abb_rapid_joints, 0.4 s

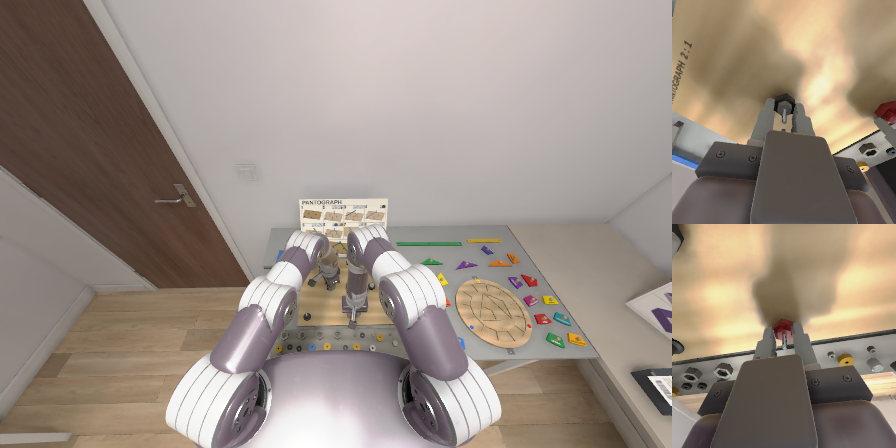R joints -20 66 28 89 4 -3 16, 368 -77 29, 1 0 -100, 1 -100 0, 28. L joints -21 87 -1 68 0 24 -38, 496 19 30, 1 0 -100, -87 -50 -1, 28. Torso joints 872. Base. Camera 23 -1 955, 67 -1 -74, -2 -100 0
T_ROB_R: MoveAbsJ [-20.2,65.7,27.7,89.1,4.2,-3.0,15.7], vmax, fine, tool0;
T_ROB_R: g_MoveTo 27.8;
T_ROB_L: MoveAbsJ [-21.4,87.3,-0.5,68.4,-0.5,24.3,-38.1], vmax, fine, tool0;
T_ROB_L: g_MoveTo 27.8;
Set_torso [872.5];
Set_base [0.0,0.0,0.0];

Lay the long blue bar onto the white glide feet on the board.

T_ROB_R: MoveAbsJ [-20.4,61.6,28.0,92.6,4.4,-2.7,15.7], vmax, fine, tool0;
T_ROB_L: MoveAbsJ [-21.7,83.2,0.2,72.2,-0.7,23.9,-37.7], vmax, fine, tool0;
Set_base [-0.1,0.0,0.0];
